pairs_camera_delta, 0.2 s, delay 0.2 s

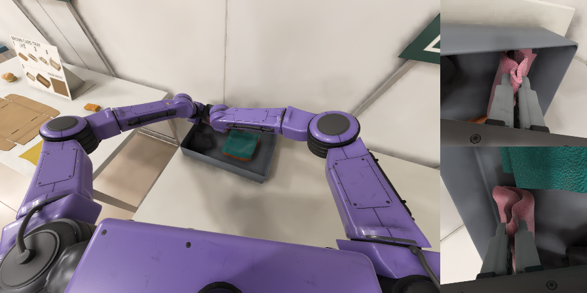R 18 -116 757, 8 -4 100, -31 95 6, 11. L -76 -148 777, 34 5 94, 31 -95 -6, 9. Base. Head 7 57. Camera 1485, 0 -54 -84

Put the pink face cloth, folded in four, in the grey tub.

R: position x=-11 y=+40 z=+10 rotation rx=-7.9 ry=-2.6 rz=+1.9 grip=-5 | L: position x=-12 y=+39 z=+10 rotation rx=-7.7 ry=-2.8 rz=+1.8 grip=-4 | base forward=+0 left=+0 turn_left=+0.0 | head pan=-0.1 tilt=+0.0
